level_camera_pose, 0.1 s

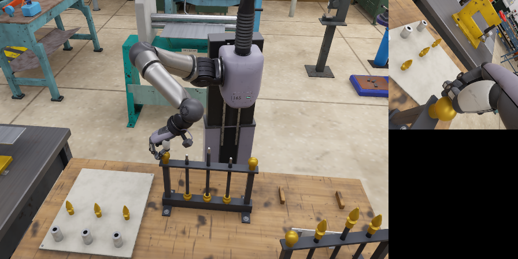R -106 679 733, -1 100 0, -100 -1 10, 0, tips 26 50 94, 19 43 103, 5 46 105, -8 36 46. Base. Camera 906, 0 61 79, 100 0 0
R474670433499600500400499510000t500500500i500500500m500500500r500500500 B500500500

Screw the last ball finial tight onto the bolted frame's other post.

R475669434499600500400499510000t491501501i497490495m499485493r500501498
